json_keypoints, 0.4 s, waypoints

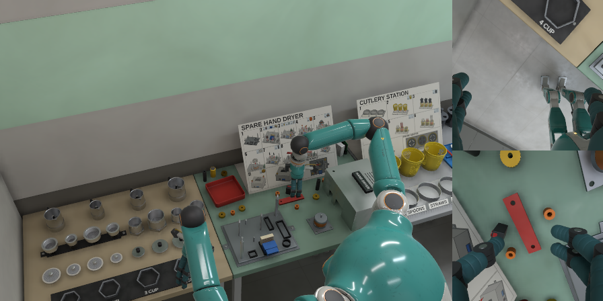R 460 -261 941, 0 1 -100, -57 82 0, 53, tips 0 -36 145, 12 34 147, -12 35 147. L 484 328 1085, 0 0 -100, 0 -100 0, 126, tips 0 75 145, 12 -74 147, -12 -74 147. Base. Camera -94 947 2346, 44 -59 -68, -81 -59 -1
{"right": {"points": [459.7, -261.5, 1060.8, 481.1, -290.4, 940.6, 439.3, -230.7, 940.9], "thumb": [0.0, -35.5, 145.4], "index": [11.5, 34.4, 146.7], "middle": [-11.5, 34.5, 146.7]}, "left": {"points": [484.4, 328.0, 1205.1, 484.5, 254.8, 1085.1, 484.4, 400.9, 1085.0], "thumb": [0.0, 75.1, 145.4], "index": [11.5, -74.0, 146.6], "middle": [-11.5, -74.0, 146.6]}, "base": [0.0, 0.0, 0.000]}

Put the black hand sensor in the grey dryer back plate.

{"right": {"points": [498.0, -292.8, 1044.6, 508.4, -327.6, 924.5, 488.5, -257.4, 924.7], "thumb": [0.0, -35.4, 145.5], "index": [11.5, 34.7, 146.7], "middle": [-11.5, 34.9, 146.8]}, "left": {"points": [484.3, 327.8, 1205.2, 484.4, 254.7, 1085.2, 484.3, 400.8, 1085.2]}}
